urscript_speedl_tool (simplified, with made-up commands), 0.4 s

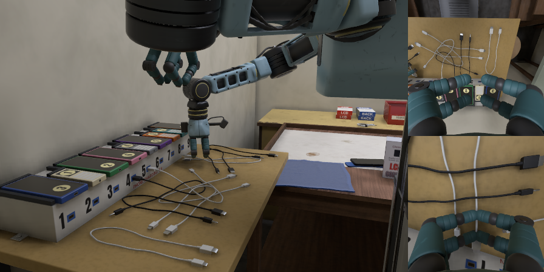R -15 335 1037, 3 100 1, 7 0 -100, 0, tips 19 -4 109, 19 6 110, -19 6 108, -19 -5 108. L -59 72 651, -7 100 2, -36 0 -93, 13, tips 19 15 109, 19 -15 109, -19 -15 109, -19 15 109. Base. Camera 1199, 0 24 97, 100 1 0

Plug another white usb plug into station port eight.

right: speedl(in_tool([0.033, -0.086, -0.027, -0.03, 0.13, 0.81]), a=5)
right: rq_move(255)
right: set_thumb([0.000, 0.003, -0.004])
right: set_index([0.000, -0.007, -0.008])
right: set_middle([0.000, -0.006, -0.005])
right: set_ring([0.000, 0.005, -0.005])
left: speedl(in_tool([0.000, 0.000, 0.000, 0.00, 0.00, 0.00]), a=5)
left: rq_move(225)
left: set_thumb([0.000, 0.000, 0.000])
left: set_index([0.000, 0.000, 0.000])
left: set_middle([0.000, 0.000, 0.000])
left: set_ring([0.000, 0.000, 0.000])
set_base([0.000, 0.000, 0.000])
